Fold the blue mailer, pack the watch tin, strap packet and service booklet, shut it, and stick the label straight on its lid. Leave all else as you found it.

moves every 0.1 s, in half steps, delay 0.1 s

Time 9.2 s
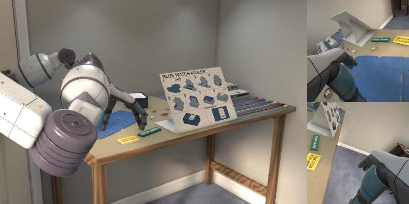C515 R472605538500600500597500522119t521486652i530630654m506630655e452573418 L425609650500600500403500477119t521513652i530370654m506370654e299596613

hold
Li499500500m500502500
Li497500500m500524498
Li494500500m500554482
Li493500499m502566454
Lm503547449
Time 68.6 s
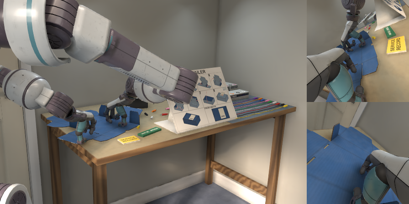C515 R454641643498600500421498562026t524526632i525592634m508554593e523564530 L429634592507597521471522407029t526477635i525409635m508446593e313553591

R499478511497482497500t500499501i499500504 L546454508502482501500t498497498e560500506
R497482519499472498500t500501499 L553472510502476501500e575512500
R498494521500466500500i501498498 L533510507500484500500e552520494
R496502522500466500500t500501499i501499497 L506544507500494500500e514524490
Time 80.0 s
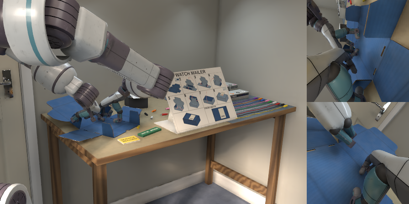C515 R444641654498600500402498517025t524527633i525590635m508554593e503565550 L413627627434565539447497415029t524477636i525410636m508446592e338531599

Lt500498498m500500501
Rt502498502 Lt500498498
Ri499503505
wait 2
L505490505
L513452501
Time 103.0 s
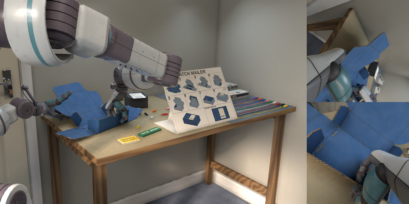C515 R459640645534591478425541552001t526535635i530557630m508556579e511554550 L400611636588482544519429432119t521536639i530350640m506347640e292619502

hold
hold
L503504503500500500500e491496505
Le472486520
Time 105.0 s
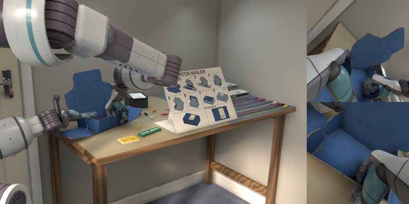C515 R459640645534591478425541552000t526535635i530556630m508556579e511554550 L425623625573517566568470433119t521536639i530349639m506348640e316626498

L539518543483452513500m498505502e661508503
L535514542485456513500e649498513
L525510528490472507500i499503502m499502501e596494511
Lm500500501
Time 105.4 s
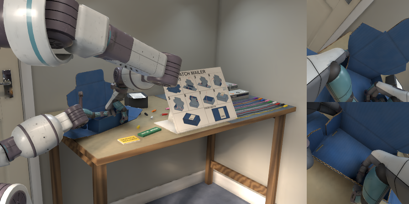C515 R459640645534591478425541552000t526535635i530556630m508556579e511554550 L428625631553527581584471454119t522535640i529348638m505352641e343627499

L507504509496498501500m501499500
Li500505503m501498499
hold
L508506506
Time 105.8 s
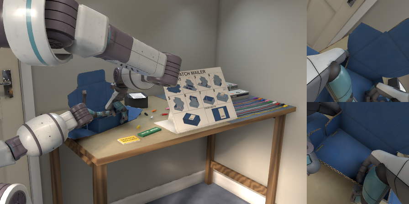C515 R459640645534591478425541552000t526535635i530556630m508556579e511554550 L428625631551528581585471456119t522535640i529349639m506350641e344626499

L508508506501502504500i501505503
L509512504504502507500
L509514504505502509500
L509516504505504511500
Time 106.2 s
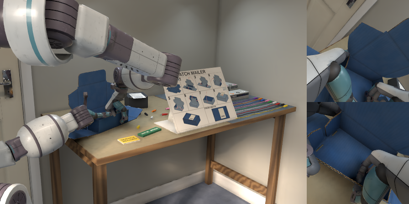C515 R459640645534591478425541552000t526535635i530556630m508556579e511554550 L429626631550527582586476456119t521536639i530350639m506350641e344626499

R503530495 L509516504505504511500
R501526498 L510516506505502509500
R498522501 L510518506505502509500t497499500
R496518501 L509520504505502511500
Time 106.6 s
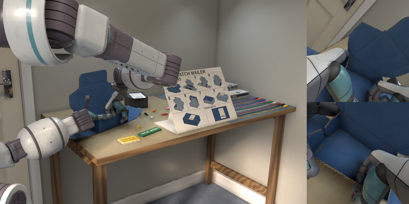C515 R459640645535591477426541552001t526535636i530556630m508556579e511554550 L429627631549527583587482454119t526537639i529350639m506350641e343626500

R495514504 L510520506505502511500t493498501
R493512506 L510520506t491497501i501505503
hold
Lt489497501
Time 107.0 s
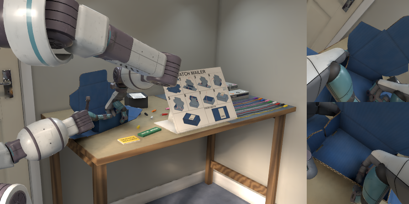C515 R458640645535591477426542552001t526535636i530556630m508556579e510554550 L429627630549527583587483454119t528537639i529349639m506350641e343626500

R495510504 Lt488497501i502506504
Lt486497501
Lt489497501i501503502m500501501
L507520509504500507500t493496502i500502501m500499500
L507520510504500505500t494495503i500505503m500502501
L505518511t495489506i500509505m500504501
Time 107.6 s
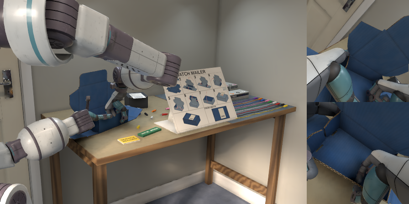C515 R458640645535591477426542552001t526535636i530556631m508556579e510554551 L429627631549528583587482454119t527536639i529348638m506350641e343626500

R494510502497500497500 L503516512504500505500t494486507i500512506m500505501
R490510493497506497500 L496516509504506505500
R484510481497510497500 L489516505504512505500e457502508
R479510470498514499500 L481516499504516507500t493494503e438502507
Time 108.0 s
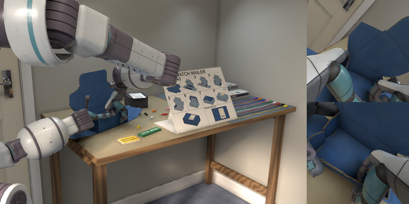C515 R458640645535590476428543554000t525536636i530556630m508556579e510554550 L428627631551527582586482452119t530526644i529354641m506355642e340627500

R473510462498518499500 L474516495504520505500t492494502i501506503m500501501
R469510457498522499500 L469516492504526505500i501505503m500502502
R466510453498524499500 L466516491504528505500t491498500
R466510451497526497500 L465514493504530505500t491501499i500503503m500501502
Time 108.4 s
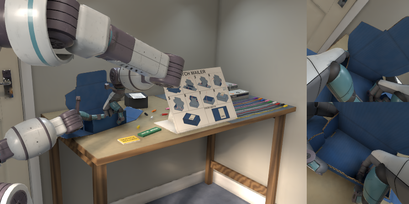C515 R454640638531591470437543565000t523536635i530556630m508556579e514555546 L422628629562527574578482440119t531522646i529356642m506356644e323627500

R464510452497528497500 L467514495505534503500t491503499i500501502m500499501e387482521
R464510452498530499500 L468514496505536503500t491504498i500500501e382472531
R461510451498532499500t504512492m500500499 L468514498504538505500t491504498i501501501e385466536
R462510452498532499500t503512492 L471512502505538505500t491503498i501501501m500499500e390458543
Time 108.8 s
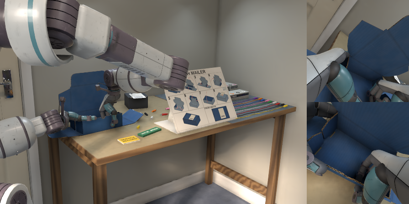C515 R448640629523590464452543577000t523536635i530556630m508556579e518557541 L415628627577527558564482425119t531527644i529354643m506356645e300621506

R463510456498534499500 L476512505505540503500t490502499
R467510463497534497500 L482512511505540503500t489501499
R469508469497534497500e497508497 L488514516505540503500i501502501m500499499
R472508473496534499500e496508499 L495514518507540502500
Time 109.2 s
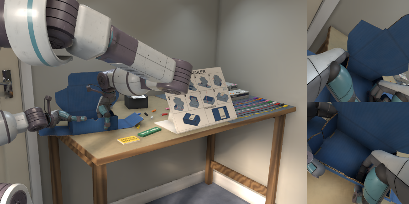C515 R443640621513591460474542587000t523536635i530556630m508556578e520559538 L410628628589527537543482411119t532531642i529352642m506355645e280610519

R473510478496532499500e494512500 L498514523507540502500t490500500
R474510482498532499500 L500516523507538502500
R473508485497530497500 L503514524506536500500
R475508486495528497500 L504514522508534500500
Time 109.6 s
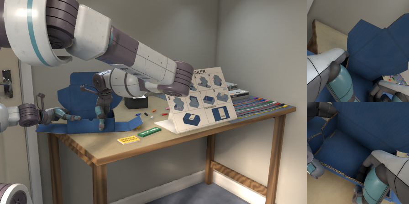C515 R438640616502591458498542591000t522536635i530556630m508556578e520561536 L409628631595527512517481403119t531532641i529351641m506354644e269594536

R476508490496526499500 L505514519508532500500
R477508492496522499500 L507514517508530500500
R479508493496520499500 L509514516508526500500
R480508495496516499500 L510514514508524498500i501503502
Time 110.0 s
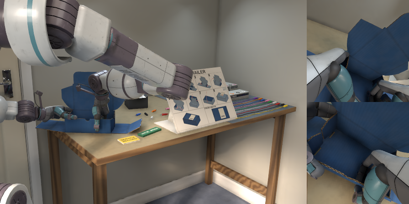C515 R436640615495590458512543590000t522536635i530556630m508556578e519563535 L409627634596528496501482402119t532532641i529351641m506354644e266580551

R482508497496512499500 L509514510508520498500
R485508498496508499500 L508514506508514498500t490499500
hold
hold
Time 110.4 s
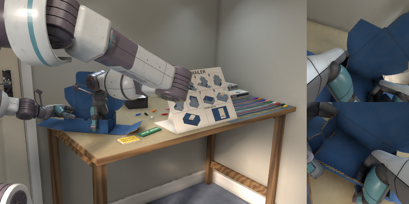C515 R434640614491591459520542588000t522536635i530557630m508556578e518564535 L409627636595528487492482402119t532532641i529351641m506354644e266573557

hold
R492506500t502506496i500498499 Lt490500500i501503502m500499500
R492502500t501500500i500501500 L508516498t490501500i501501501m500498499
Rt500499500 Lt490501499i501500500m500497498
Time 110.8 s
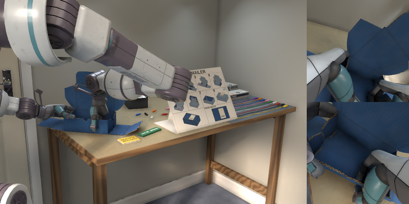C515 R434640614491590458520543588000t522536635i530557630m508556578e518564536 L409628636595529487492482402119t532533641i529351641m506353644e266573557

R494496500500498500500 L507516496
R497466490514490498500t500499499i500501501e522480488 Lt487501499i500501500
R500432479530482496500t500499499i500502501e544466471 Lt485502498
R509416479536476496500t500495499i500505501m500500501e553460460 Lt484502498
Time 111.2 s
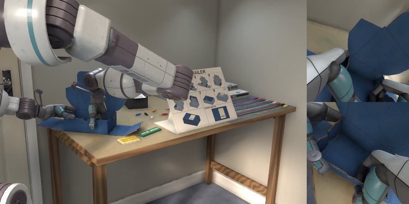C515 R433630612496596472513529595004t522534635i530560631m508556578e523560533 L409628635595529486491481402119t530535640i530350640m506351642e266572558

R520424484531470500500t501495499i499515503m500499507e556460453 Lt487501499
R541440491521462500500t501494499i498520502e560454446 Lt486499500
R558462492511456503500t501494500i496522502m500500507e562450439 Lt485497501
R570474491507454504500t501493502i496515501m500500507e562446431 L506518500t484496501i500502501
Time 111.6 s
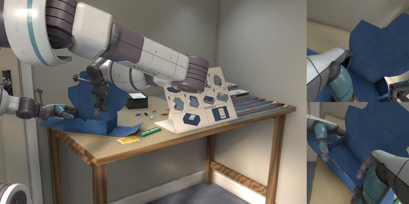C515 R443618609502599486484514598023t523526634i527583634m508555586e535551522 L409628635595529485491481402119t530537639i530350640m506351642e266571559

R578476491507456502500t498492507i497510501m500500507e557444428 Lt483496501
R585478491507460502500t499495505 Lt482495501
R586482497506466500500t500499501 Lt481495501i499502501
R592484503505480496500t502501497m500500501 Lt479494501
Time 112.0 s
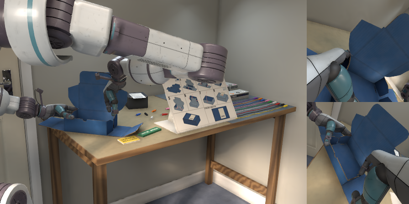C515 R461613608506600494458508590031t523521638i525590635m508555592e546540507 L409627635594529485491480402119t527536639i530351640m506351642e266570559

R598484510504492493500t501502496 Lt478493501
R601486511505498488500t501502496 Lt477493501
R592488512505500488500t500503497 Li500502501
R558494509t500503498
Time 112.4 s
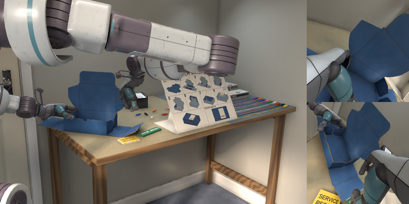C515 R481609609513599498457508590028t524524634i525590635m508555593e550533497 L409627635594530485491479403119t525535640i529351640m506351642e266570560

Lt479493501
R502502506
Lt480493501
Li501502501
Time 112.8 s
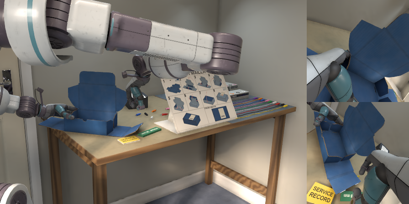C515 R482609610513599497457508590026t524525633i525590635m508555593e551533496 L409627635594530485492479403119t525535640i530351641m506351642e266569560

Lt480493501
R499502504
R500500506 Lt480493501
hold
R500502506
Li499501501
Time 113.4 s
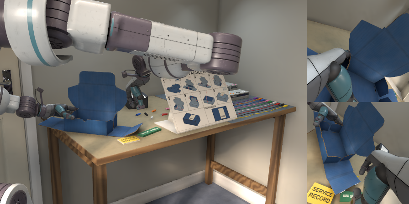C515 R482609610513599497457508590026t524525633i525590635m508555593e551533497 L409627635594530486492479403119t525534640i530352641m506351642e266569560

hold
Rt502501501i499503501m500500501
Rt525515504i499519507m499500514
Rt552538497i501547507m497526550
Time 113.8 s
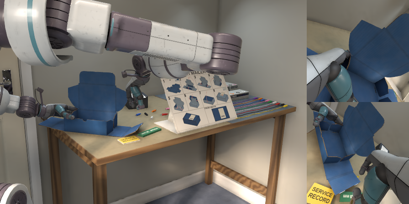C515 R482609610513599497457508590026t530528635i524596638m508554596e551533497 L409627635594530486492479403119t525534640i530351641m506351642e266569560

Rt558561481i505571491m497587558
Rt536574463i509560482m499626520 Li500502501
Rt501568458i510532483m501601486
Rt489542470i509511490
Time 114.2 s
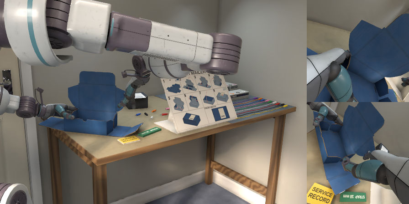C515 R482609610513599497457508590037t587617596i534671626m506678637e551533497 L409627635594530486492479403119t525534640i530351641m506351642e266569560

Rt488517488i505505495m500510491
Rt494499506i503496504m500480513 Lt479493501
Rt490489517i503482516m500419522
Rt482480522i503473521m501377482
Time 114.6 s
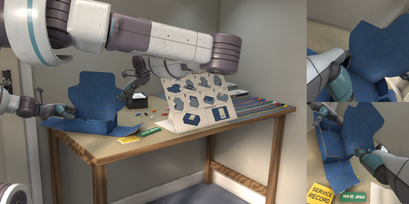C515 R482609610513599497457508590017t576621599i538666630m506652651e551533497 L409627635594530486492479403119t525534640i530351641m506351642e266569560

Rt471476518i502472519m501399437
Rt475485509i501481511m501451429 Li501502501
Rt486493503i500489505
Rt495496500i500495502m500499488
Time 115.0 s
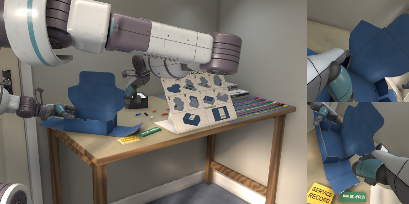C515 R482609610513599497457508590000t546600617i540638649m507550584e551533497 L409627635594530486492479403119t525534640i530351641m506351642e266569560

Rt499496501m500500496
R515508496501498502500t500496501e505488488 Li500501500
R551522482502494508500 L504520499
R581534469501492512500t499499500
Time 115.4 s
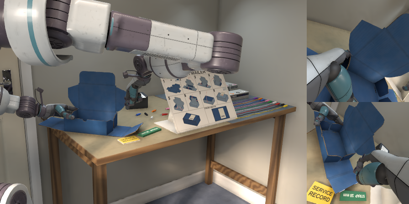C515 R486611608512599498455507589000t545596617i540636650m507550580e552530493 L409627635594530486492479403119t525534640i530352640m506351642e266569560

R593540462500492516500 L503520497i499500501
R586548466501492518500
R566566475503492520500
R541584484504494522500 Lt480493500
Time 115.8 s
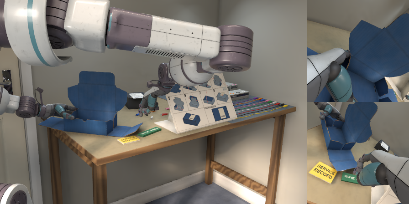C515 R503621601499600501449499586000t544596617i540636650m507550580e555527480 L409627634594530486492480402119t524534640i530349640m506351642e265570560

R519598495504498524500 Li500503501
R489594505505500526500
R449564516505500526500e487548522 Li500503501
R426526525506498521500e487538527
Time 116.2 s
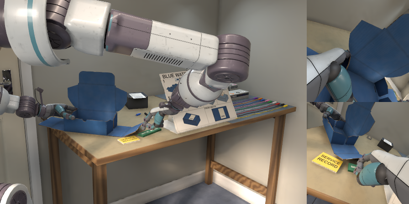C515 R500639601480598504449486585000t544596617i540636650m507550580e553537483 L409627635594530486492479403119t524530642i530351640m506351642e265569560

R433496527507488509500e490522525 Lt480497499
R451474526505480496500 Lt480498498
R463456525500476485500 Lt480499498
R472446525498478480500
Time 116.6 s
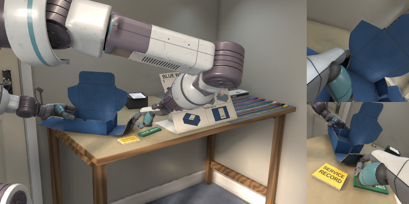C515 R489634606480598505439484578000t544596617i539634650m507550580e551538489 L409627635594530486492479403119t523532641i530351640m506351642e265569560

R473452522497484480500i501503499 Lt480499498
R472460518495486483500i502504498
R470466519495486483500i503506498
R464464520495486481500i503507497 Li501501502
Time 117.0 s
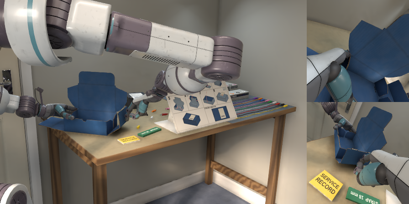C515 R484624609493600502430493571000t544596617i538633651m507550580e551535495 L409627634594530486492479403119t523534640i529351640m506351642e265569560

R451460526494482477500i504507497
R443460533492478473500
R443468534491476475500e473496582
R451480532490476480500e472496578
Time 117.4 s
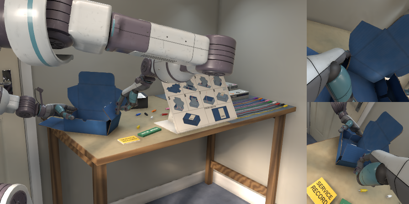C515 R473614615511599498419510558000t544596617i541638648m507550580e547534508 L409627635594530486492479403119t523534640i530350641m506351642e265570560

R463490531492476488500 Li500503501
R473498528494476493500i501501500
R474508526495476495500i501502500 Li500503501
R473514524494480493500
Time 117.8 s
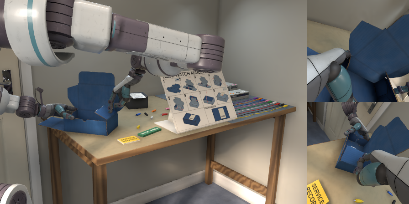C515 R468613620516599496412516544000t544596617i541637649m507550580e541536520 L409627635594530486492479403119t523534640i530351641m506351642e265569560

R472520518492490488500i500502500 Lt480496499
R474522511493498481500
R479524508493500475500i499502499
R485522506494500471500i499500500 Li501501500
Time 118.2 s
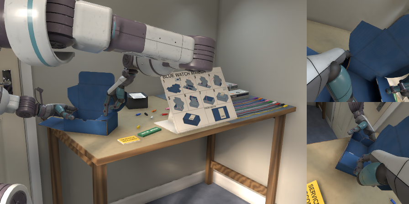C515 R463617622527596493412528539000t544596617i541639649m507550580e536537529 L409627635594530486492479403119t523534640i530352641m506351642e265569560

R491518507493500469500i499499500
R497514505493500469500e469486546
R505508505493500469500i499498500
R509504504493500475500 Li500501501
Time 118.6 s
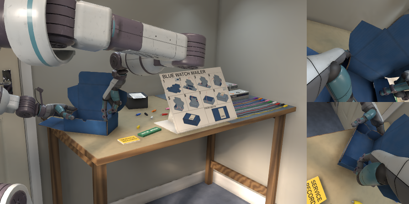C515 R463618622548587489421548537000t544596617i542641648m507550580e530534539 L409627635594530486492479403119t523534640i530352641m506351642e265569560

R509506502496500485500i498495502
Ri499495502
Li499501501
Ri498493503 Lt480496499
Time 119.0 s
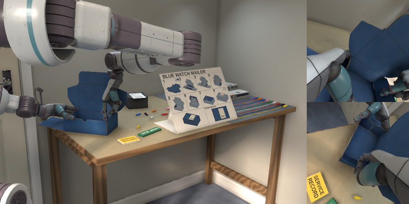C515 R463618622553584488424553537000t544596617i542643646m507550580e528534541 L409627634594530486492479403119t523534640i530351640m506351642e265569560

R505504503498500494500
R512500505496500487500i497492504
R514496506494500479500i497487505
R512498507494500477500i496485506
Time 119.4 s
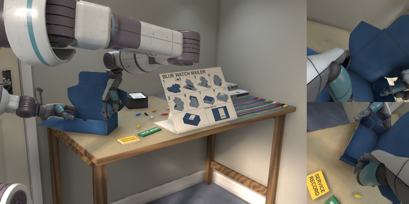C515 R464617622559580486427559535000t544596617i542646645m507550580e526533543 L409627634594530486492479402119t523534640i530350640m506351642e265570560

R508502506494502477500
R510504506494502477500i495481508 Lt479496499i500502501
R512506505497502480500i494479508
R513508503498502486500i494478509
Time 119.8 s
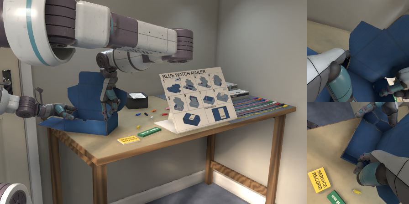C515 R463616622567572484435568533000t544596617i543646645m507550580e521532549 L409627635594530486492479403119t523534640i530351641m506351642e266570560

Ri493476509
R518508503i493475509
Ri494478508 Li500502500
Ri494477508
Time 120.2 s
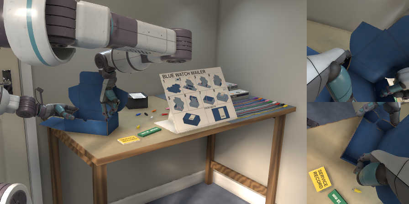C515 R463616622568571483435569533000t544596617i542643647m507550580e521532549 L409627635594530486492479403119t523534640i530352641m506351642e266570560

Ri493476508
R521512502502502501500i493475508
R529524500504504513500i493474508 Li500499500
R529526500503504512500i493472508 Lt479496499
R523522502501502498500i493472507
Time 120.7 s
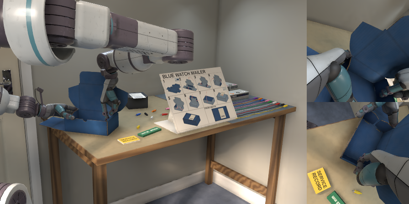C515 R464618622562577484430563534000t544596617i541640648m507550580e524534545 L409627635594530486492479402119t523534640i530352641m506351642e266570560

R514518504498502486500
R508516506496502478500i493476506
R508516506495502474500e472494533 Li500499500
R512516505495502474500i494479505
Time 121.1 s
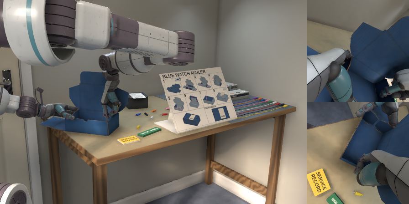C515 R463619622566573483434568533000t544596616i539630652m507550580e521534549 L410627634594530486492479402119t523534640i530351641m506351642e266570560

R516514504497502480500t501499502
Ri495483504
R523512502499502488500t500500501
Ri496485503
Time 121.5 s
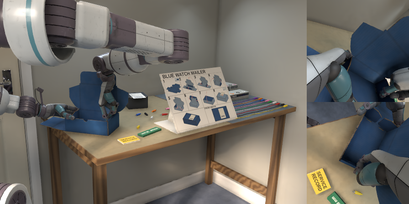C515 R462619622570569482437571532000t544596617i539629652m507550580e519533551 L410627634594530486492479402119t523534640i530350640m506351642e266570560

Rt499500500i496486503
R523510502i496487503
R523502502t500499500i496488503
R523498502500504492500i496489503
R525496501501504496500i496489503
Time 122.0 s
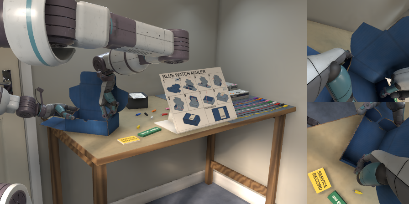C515 R463618622570569482438571532000t544596617i539633651m507550580e519533551 L410627634594530486492479402119t523534640i530350640m506351642e266570560

R529500500502502499500i496488504
R530506502503502503500
R525508501503502503500 Lt479496499
R521508502t500500501
